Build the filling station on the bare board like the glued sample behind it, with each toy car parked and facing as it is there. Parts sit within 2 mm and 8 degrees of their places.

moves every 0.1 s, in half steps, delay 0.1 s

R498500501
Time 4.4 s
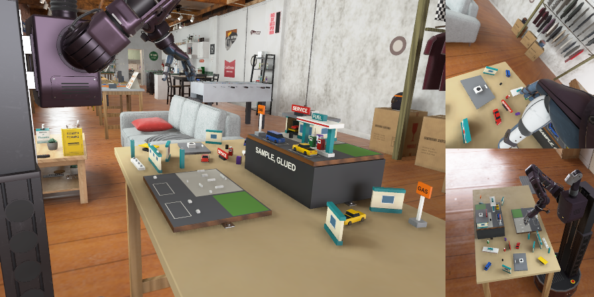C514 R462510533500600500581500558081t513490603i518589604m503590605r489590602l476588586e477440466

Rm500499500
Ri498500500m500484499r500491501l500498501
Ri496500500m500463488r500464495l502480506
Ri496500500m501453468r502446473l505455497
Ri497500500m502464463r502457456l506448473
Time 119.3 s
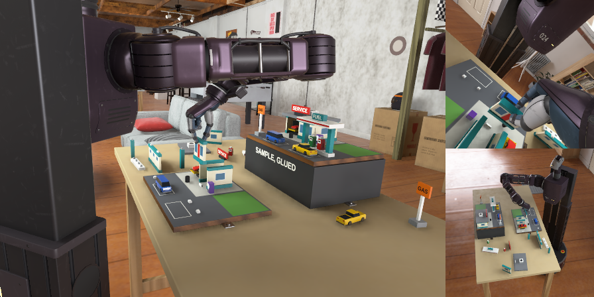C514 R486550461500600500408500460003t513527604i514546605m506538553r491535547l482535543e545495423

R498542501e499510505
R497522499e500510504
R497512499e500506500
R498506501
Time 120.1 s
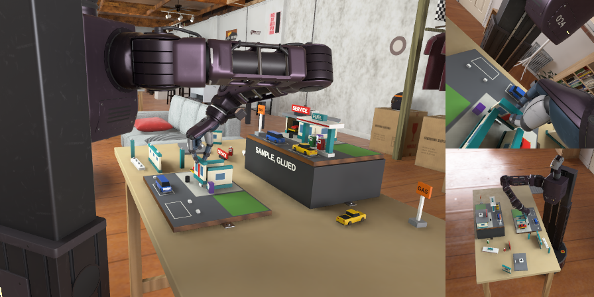C514 R486562461500600501408501460003t513527604i514546605m506538553r491535547l482535543e545499424

R497500499
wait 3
R498502501
R501506502502504499500
R502508503502506499500
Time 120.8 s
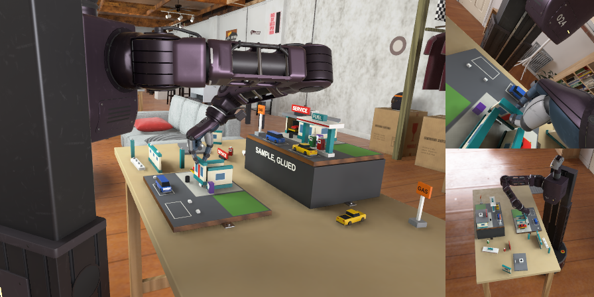C514 R486562462500600501408501460003t513527604i514546605m506538553r491535547l482535543e545499424

R501508502502506499500
R500508500
R498510501
R498512501
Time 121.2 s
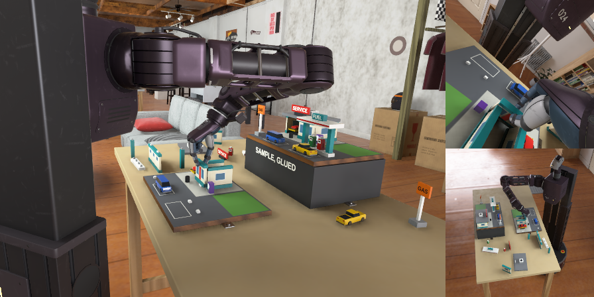C514 R487564462501600502407501463003t513527604i514546605m506538553r491535547l482535543e545500423

R498512501
R497510499
hold
R497502499
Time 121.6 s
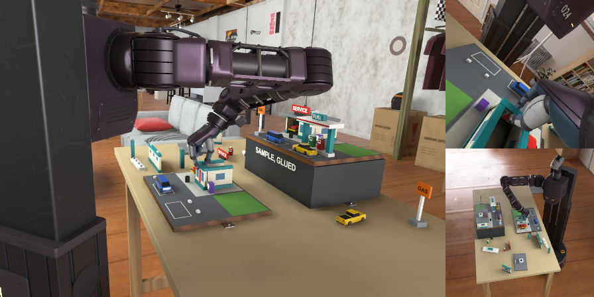C514 R487566462501600502407501463003t513527604i514546605m506538553r491535547l482535543e545501424

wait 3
Rt501507498i501494498r500501500
Rt500501500i500499500r500501500
Rt500498500i500502500r500499500
Rt500496500i499504500r500499500
Rt500494500i499509500m500500502r500500501l500500501
Rt500494500i499509500m500498503r500500503l500499503
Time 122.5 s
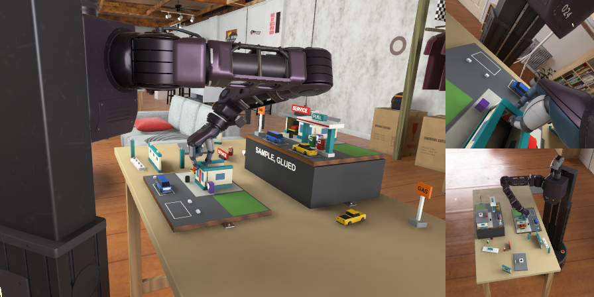C514 R487566462501600502407501463008t513523604i513549605m506538553r492535547l482535543e545501424

Rt500499500m500499506r500499503
Rt500502500i500502500m500499503r500499505l501498504
R497494499m500500502l500500503
R497484499m500500502r500500503
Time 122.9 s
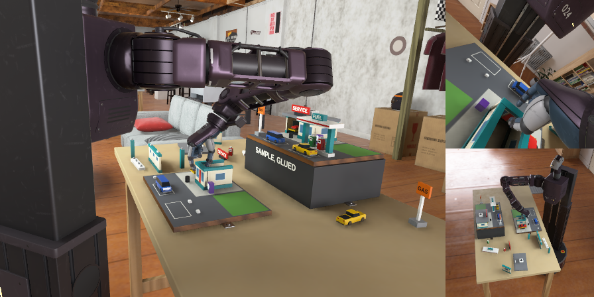C514 R487566462501600502407501463013t513521604i513557605m506537557r492534552l482533547e545501424

R497476499r500500502l500500501
R498474501r500500502l500500501
R498480501m499500502
R498488501l500500501
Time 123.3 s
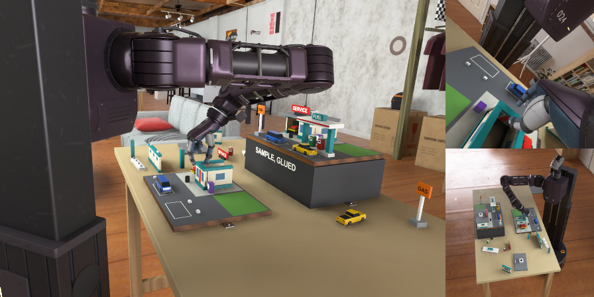C514 R487562462501600502407502463012t513522604i513557606m506537559r492534555l482534548e545500423

Rm500500502
Rm500500502
hold
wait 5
R487484514t500498500i500502500
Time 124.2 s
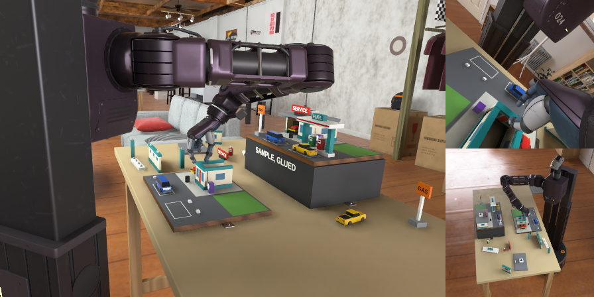C514 R487561462501600502407501463012t513522604i513557606m505536562r492534555l482534549e545499423

R474468531
R453464555e477476568
R437470575500498500500
R423482592498496501500
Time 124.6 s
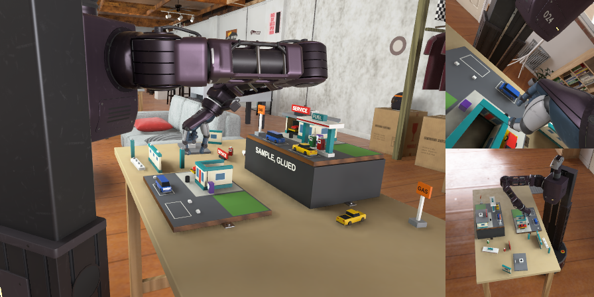C514 R481556469501600502407502463014t512520604i513558606m505536562r492534555l482534549e544497429

R417490600
R413494602498498501500e424504613
R412498603500498500500e414500607
R412500603
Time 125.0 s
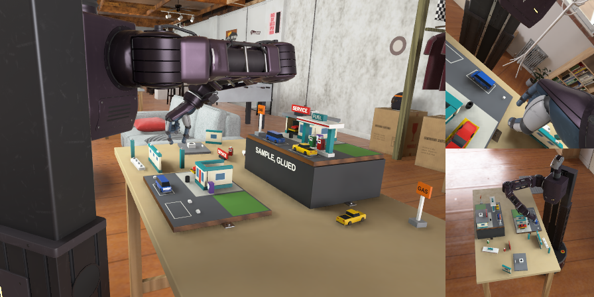C514 R466554488500600500408500461015t512520604i513558606m505536562r492534555l482534549e532496451

R413500602502498499500
R421500596501496502500
R430504584e407512562
R448508562e425510543
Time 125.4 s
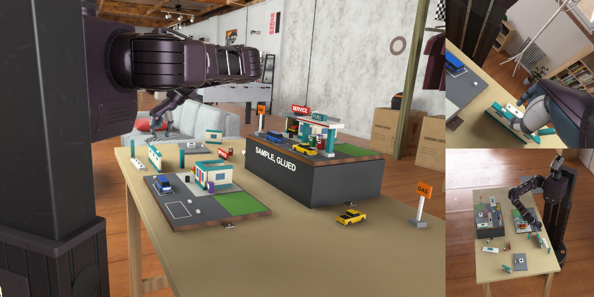C514 R450555508500600499409500459015t512520604i513558606m505536562r492534555l482534549e513499469

R464508541
R479508524
R489504513502500499500
hold
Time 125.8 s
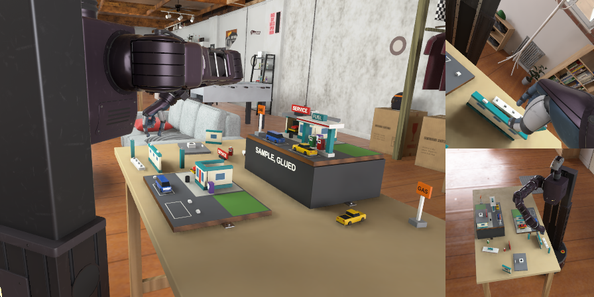C514 R444556516500600500409500459015t512520604i513558606m505536562r492534555l482534549e502500475

hold
R497500499
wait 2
R499524498
R498548497500502500500
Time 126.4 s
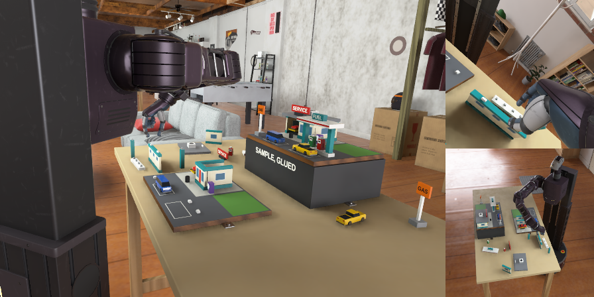C514 R444557516500600500409500459015t512520604i513558606m505536562r492534555l482534549e501501476

R498556497
R499546498
R499532498
R499522498
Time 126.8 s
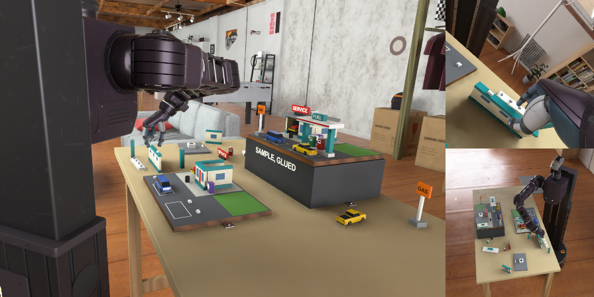C514 R444566516500600500409500460015t512520604i513558606m505536562r492534555l482534549e500507476

R497512499
R497506499
hold
hold
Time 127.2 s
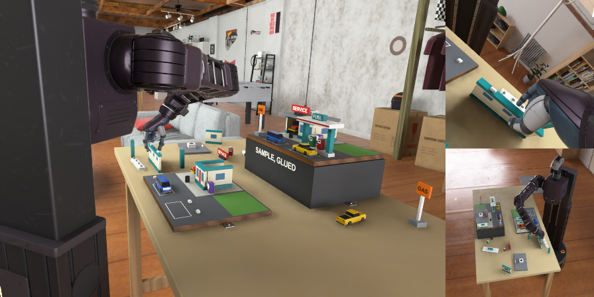C514 R444569516500600500409500459015t512520604i513558606m505536562r492534555l482534549e500509476

hold
hold
R499498498
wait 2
Rt500505500i500494500l501499501
hold
Ri500494500
Rt500504500i500494500
Ri501494500
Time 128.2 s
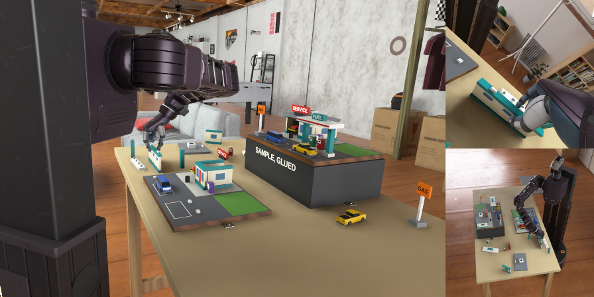C514 R444569516500600500409500459007t513525604i513553606m505536562r492534555l482533550e500509476

Rt500503500i501493500
Rt500504500
Rt501504499i501495498
Rt501508497i501491496m500500498r500500498l500500498
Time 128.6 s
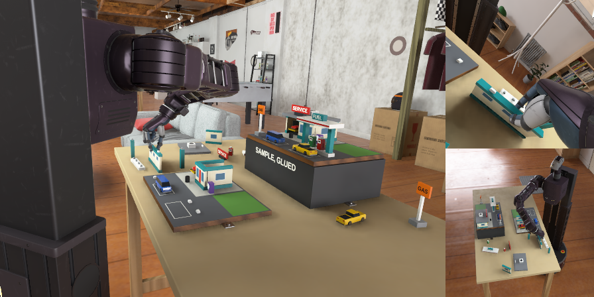C514 R444569516500600500409500460003t513526605i513548607m505536562r492534555l482533550e500509476

Rt501512496i502487495m500500497
R499490498i502488495r500500497l501500498
R498472497t501512496m500500497l501500498e504476500
R498450497r500500498
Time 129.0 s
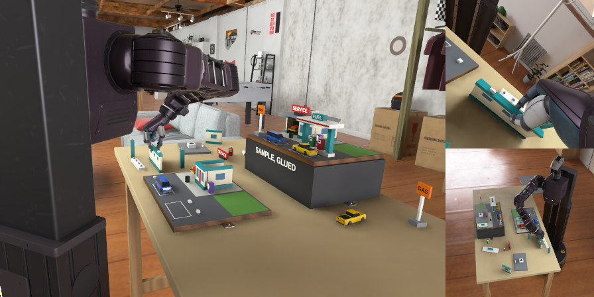C514 R444568516500600500409500459002t513527604i513547606m505537560r492534553l482533548e500509476

R500432496t501513496m500500497r500500498l500500498
R504414495
R509394492m500500497r500500498l500500498e518438492
R518380487e526432485
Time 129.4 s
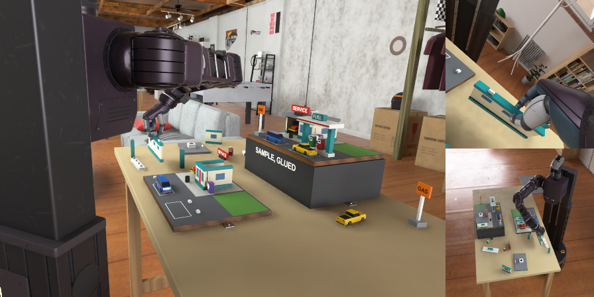C514 R444556516500600500409500460002t512527604i514547605m505537557r492534551l482533546e502501475

R529376481m500500498r500500498l500501498e531426478
R545380474e538420469
R561394465m500501498r500501498e549424456
R578412455e561438445
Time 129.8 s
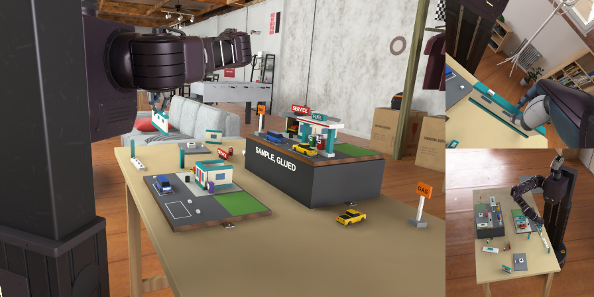C514 R450533513500600501409500460002t512528604i514547605m505537554r492533549l482534544e508487471

R597432447e569442431
R607458441e567442420
R614478437e563446413
R616496436e557452410
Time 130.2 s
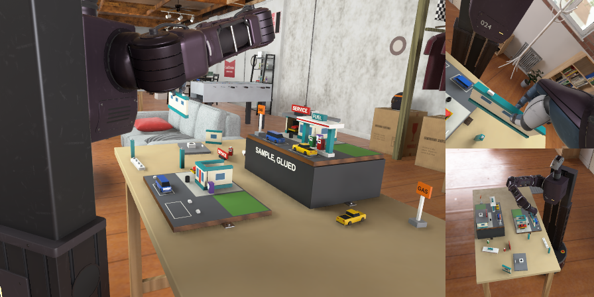C514 R467520503500600501409500460002t512528604i514547605m505538553r492534548l482534544e520475458

R616508436e545456414
R612524438e540468420
R607542441t503512497r499501499l500501499e537488428
R590568451e539520448
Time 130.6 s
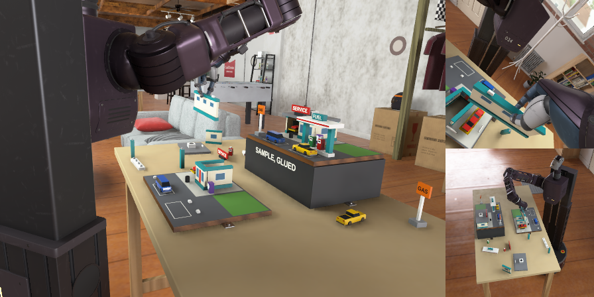C514 R490520491500600501409500460002t512528604i514547605m505538553r492534548l482534544e530466442

R564596466499500498500e537550472
R536618482
R515624494e522576510
R502616499
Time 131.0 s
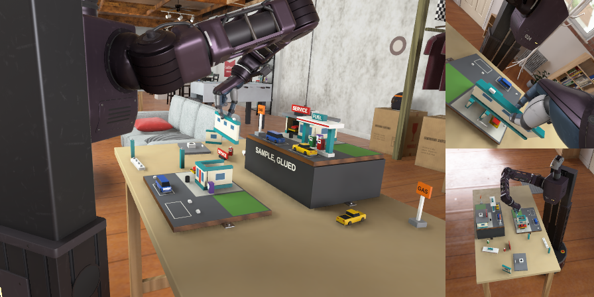C514 R504537484500600500408500460002t514528605i514547605m505538553r491535547l482535543e537474435

R497600499
R497574499
R497548499e505538504
R497524499e504526500
